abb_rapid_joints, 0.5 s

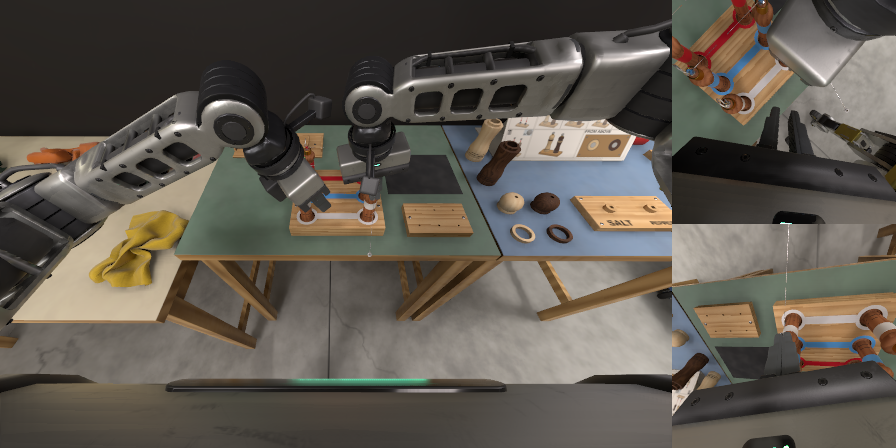R joints 95 22 -100 102 84 -90 -106, 427 -78 152, 11 -18 -98, -10 98 -19, 0. L joints 62 32 -61 124 66 -91 23, 379 28 184, 21 -35 -91, -85 -52 0, 14. Torso joints 478. Base. Head 0 55. Camera 112 0 490, 57 0 -82, 0 -100 0
T_ROB_R: MoveAbsJ [94.9,22.4,-100.4,102.5,84.3,-89.6,-106.3], vmax, fine, tool0;
T_ROB_R: g_MoveTo 0.0;
T_ROB_L: MoveAbsJ [61.6,31.6,-61.3,124.1,66.3,-91.3,22.9], vmax, fine, tool0;
T_ROB_L: g_MoveTo 13.8;
Set_torso [477.5];
Set_base [0.0,0.0,0.0];
Set_head [0.0,54.9];

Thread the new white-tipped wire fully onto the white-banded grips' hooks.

T_ROB_R: MoveAbsJ [94.4,16.0,-100.6,93.5,87.8,-94.3,-66.1], vmax, fine, tool0;
T_ROB_L: MoveAbsJ [61.9,31.5,-61.1,124.0,66.7,-91.6,23.0], vmax, fine, tool0;
Set_torso [475.3];
Set_base [0.1,0.0,0.0];
